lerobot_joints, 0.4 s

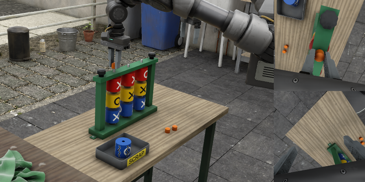R joints 127 33 -115 123 -71 24 132, 446 -233 326, 0 0 -100, -70 72 0, 110. L joints 113 13 -122 68 -73 30 37, 634 202 286, 0 0 -100, 96 -28 0, 21. Torso joints 730. Base. Camera 56 1536 783, 31 -87 -38, -93 -36 6
{"right_j1.pos": 127.0, "right_j2.pos": 33.4, "right_j3.pos": -115.3, "right_j4.pos": 122.6, "right_j5.pos": -70.6, "right_j6.pos": 23.8, "right_j7.pos": 132.3, "right_grip.pos": 100, "left_j1.pos": 112.6, "left_j2.pos": 13.4, "left_j3.pos": -122.0, "left_j4.pos": 68.4, "left_j5.pos": -73.3, "left_j6.pos": 30.1, "left_j7.pos": 36.7, "left_grip.pos": 19, "t1.pos": 729.8, "forward.pos": 0.0, "left.pos": 0.0, "turn_left.pos": 0.0}

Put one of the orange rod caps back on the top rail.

{"right_j1.pos": 127.0, "right_j2.pos": 33.4, "right_j3.pos": -115.3, "right_j4.pos": 122.5, "right_j5.pos": -70.6, "right_j6.pos": 23.8, "right_j7.pos": 132.3, "right_grip.pos": 100, "left_j1.pos": 111.2, "left_j2.pos": 13.7, "left_j3.pos": -121.7, "left_j4.pos": 68.9, "left_j5.pos": -72.4, "left_j6.pos": 28.7, "left_j7.pos": 37.3, "left_grip.pos": 8, "t1.pos": 729.8, "forward.pos": -0.1, "left.pos": 0.0, "turn_left.pos": 0.0}
